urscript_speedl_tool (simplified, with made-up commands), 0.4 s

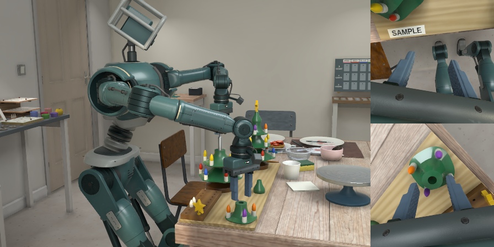R 165 444 1232, 0 100 0, -81 0 -59, 45. L 150 351 1778, 0 100 0, -62 0 -79, 55. Base. Camera 535, 0 18 98, 100 2 0

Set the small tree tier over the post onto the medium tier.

right: speedl(in_tool([-0.002, 0.000, 0.054, 0.00, 0.00, 0.00]), a=5)
right: rq_move(151)
left: speedl(in_tool([0.000, 0.000, 0.000, 0.00, 0.00, 0.00]), a=5)
left: rq_move(128)
set_base([0.000, 0.000, 0.000])
